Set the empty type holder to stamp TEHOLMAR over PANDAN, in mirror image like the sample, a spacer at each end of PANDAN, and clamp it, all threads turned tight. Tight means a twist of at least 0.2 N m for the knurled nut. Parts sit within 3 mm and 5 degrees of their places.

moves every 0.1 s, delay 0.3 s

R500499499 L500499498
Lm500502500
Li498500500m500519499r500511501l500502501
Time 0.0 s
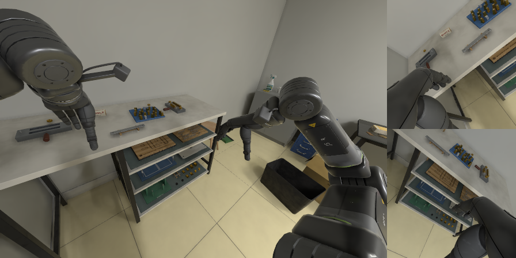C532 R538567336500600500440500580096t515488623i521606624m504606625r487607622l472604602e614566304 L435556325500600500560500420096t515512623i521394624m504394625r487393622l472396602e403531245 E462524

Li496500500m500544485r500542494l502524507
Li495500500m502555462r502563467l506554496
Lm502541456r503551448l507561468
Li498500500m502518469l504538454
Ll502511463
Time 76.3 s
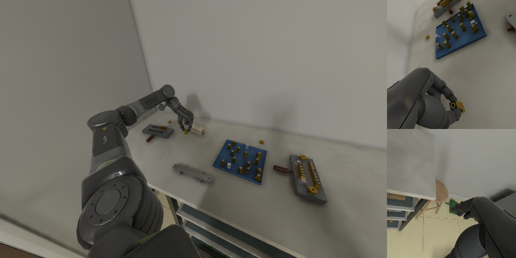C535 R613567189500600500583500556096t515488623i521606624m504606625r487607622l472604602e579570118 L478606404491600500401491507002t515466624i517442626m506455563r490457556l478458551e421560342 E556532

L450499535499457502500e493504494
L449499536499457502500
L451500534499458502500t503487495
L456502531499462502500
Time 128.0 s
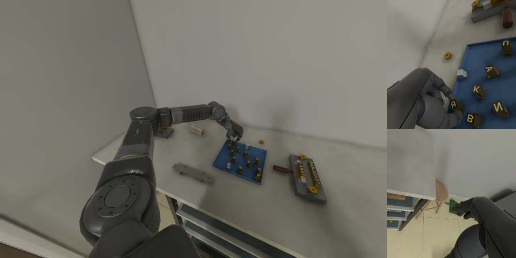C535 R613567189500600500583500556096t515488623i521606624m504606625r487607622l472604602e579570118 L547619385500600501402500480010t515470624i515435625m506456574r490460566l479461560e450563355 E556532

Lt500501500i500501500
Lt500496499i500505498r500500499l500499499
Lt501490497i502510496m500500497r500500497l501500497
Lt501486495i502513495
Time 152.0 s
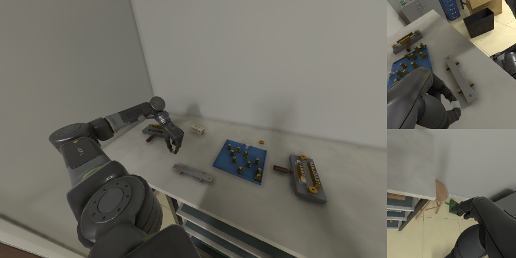C535 R613567189500600500583500556096t515488623i521606624m504606625r487607622l472604602e579570118 L466608362486594468409501541002t515465624i516441625m506455563r489457556l478458551e406561329 E556532

L484513499477484507500
L487516499481487505500
L492514499488492503500
L495511500494495501500
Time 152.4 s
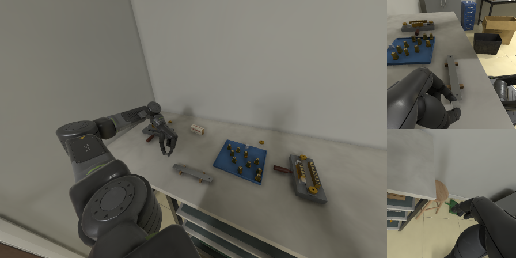C535 R613567189500600500583500556096t515488623i521606624m504606625r487607622l472604602e579570118 L460611360487578439402500521002t515465624i516441625m506455563r489457556l478458551e409560332 E556532

L499511500
L501513500
L502513500
L501510500
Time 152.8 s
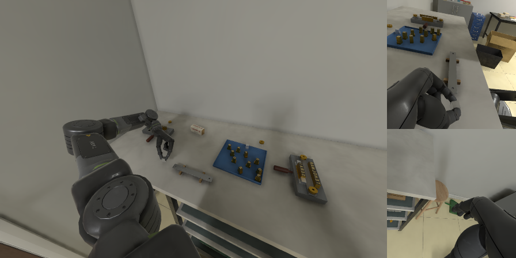C535 R613567189500600500583500556096t515488623i521606624m504606625r487607622l472604602e580570118 L457616359491570429401500512002t515465624i516441625m506455563r489457556l478458551e410560333 E556532

L501506500500500500500
L501504500
hold
hold
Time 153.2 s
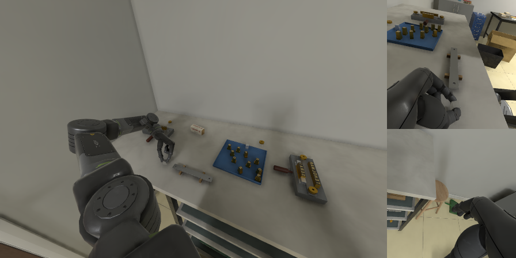C535 R613567189500600500583500556096t515488623i521606624m504606625r487607622l472604602e579570118 L457620359491570429401500513002t515465624i516441625m506455563r489457556l478458551e411560334 E556532

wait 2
L501501500
L501503500
L501505500
L501505500
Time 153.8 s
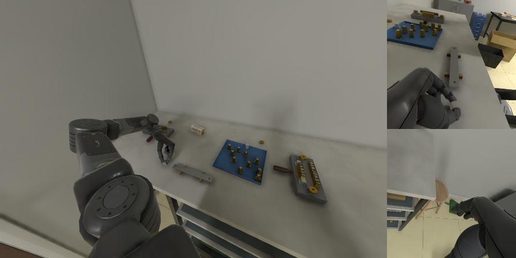C535 R613567189500600500583500556096t515488623i521606624m504606625r487607622l472604602e579570118 L457621359491570429401500513002t515465624i516441625m506455563r489457556l478458551e412560335 E556532

L501503500
L501499500
hold
hold
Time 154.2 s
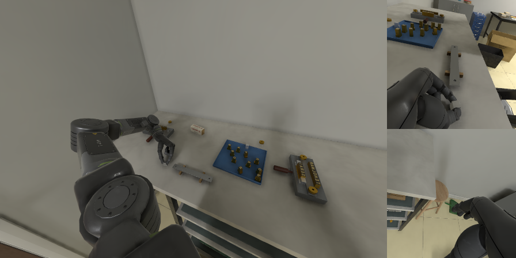C535 R613567189500600500583500556096t515488623i521606624m504606625r487607622l472604602e579570118 L457623360491570429401500513002t516465624i516442625m506455563r489457556l478458551e412560335 E556532

hold
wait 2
Lt502489497i502511497
Lt501496499i501504499
Lt500501500i500499500
